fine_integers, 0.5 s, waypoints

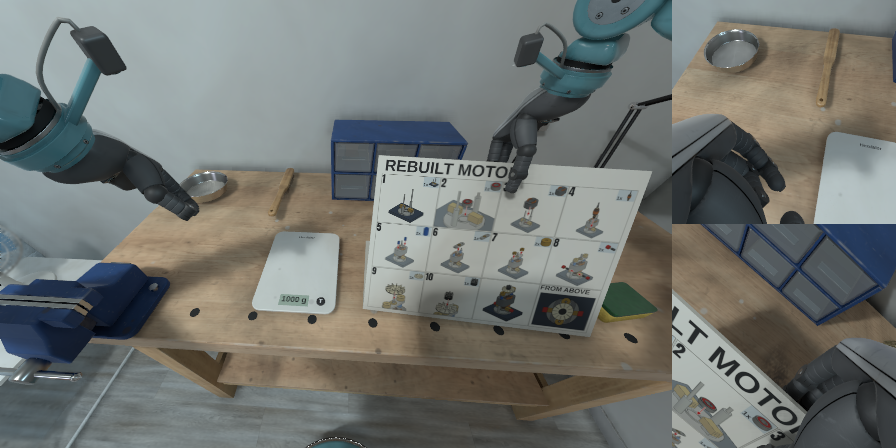R 488 -281 267, -49 6 -87, 86 -12 -50, 23, tips 15 28 125, 21 66 125, 4 66 125. L 412 196 263, -6 -58 -81, -75 -51 42, 11, tips 17 -28 106, 18 -66 107, 6 -43 75. Base. Head 0 43. Camera 169 0 472, 73 0 -68, 0 -100 0
48826,-28143,26744,-20417,-17838,4794,2312,1509,2775,12459,2084,6563,12537,381,6611,12521,41184,19634,26322,23027,-10749,2605,1111,1740,-2837,10616,1758,-6574,10748,640,-4324,7453,0,0,0,3,7503

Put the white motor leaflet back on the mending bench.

47626,-27976,24525,-20410,-17826,4779,2287,1501,2752,12462,2081,6527,12553,384,6617,12518,41216,19675,26277,23028,-10742,2600,1112,1750,-2814,10684,1764,-6595,10748,660,-4408,7532,3,7,1,8,7502
